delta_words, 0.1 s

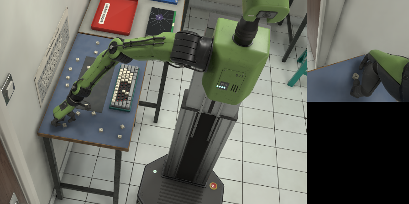R -268 1505 1002, 2 100 0, -90 2 -44, 20, tips 17 23 106, 17 71 108, 6 43 74, -10 40 66. Base. Camera 1517, 8 79 61, 99 -10 0

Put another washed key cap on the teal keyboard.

R left 1 down 5 tipaway 0 close 7t500505500i500495500m500500499r500500499
